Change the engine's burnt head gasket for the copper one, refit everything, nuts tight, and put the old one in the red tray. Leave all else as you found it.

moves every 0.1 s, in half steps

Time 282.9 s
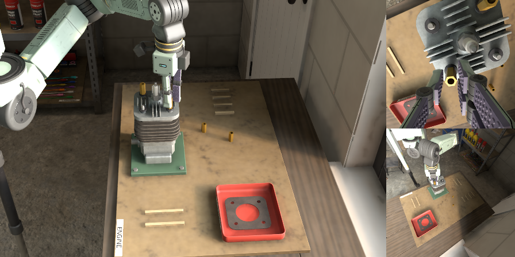C539 R489689510500600500520500598019e432656575

R500500500498388500500e464446492
R500500502500388500500e476464494
R500498502500384500500e490486498
R500500500498384502500e496496500
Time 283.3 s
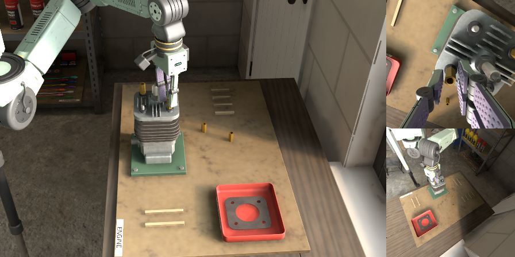C539 R489689510500600500438500578019e427649573

R500502500500386502500e502504502
R500500500500388500500e502504500
R500500498500384500500e498498500
R500500500500386500500e500500500
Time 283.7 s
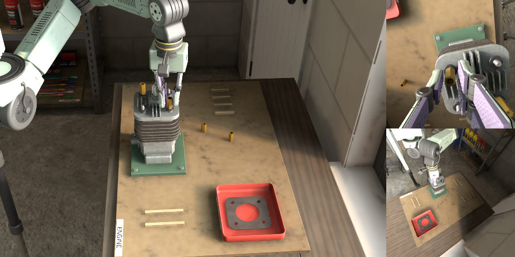C539 R489689510500600500400500504019e427649573

R500500500500386500500e502504502
R500500500500384502500e498498500
R500500500500386502500e500498498
R500500500500386500500e502504500
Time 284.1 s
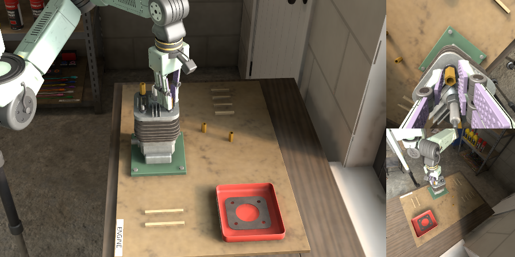C539 R489689510500600500433500426019e427649573

R500500500500386500500e500500500
R500500500500386500500e498496500
R500500500500386500500e502502500
R500500500500386502500e502502500
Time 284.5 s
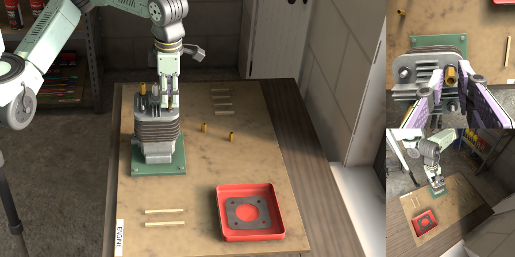C539 R489690510500600500513500401019e427649573

R500500500500386502500e498496498
R500500500500388500500e500500500
R500500500500386500500e502504502
R500500500500388502500e500498500
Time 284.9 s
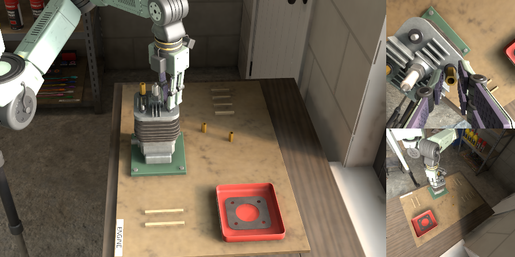C539 R489689510500600500584500445019e427649573

R500500500500392502500e502502500
R500500500500434500500
hold
R500500500500496500500
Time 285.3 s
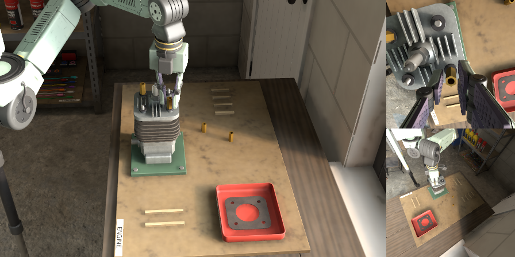C539 R489690510500600500598500482019e426648573

hold
hold
R500500500500506500481
R500500500500516500500
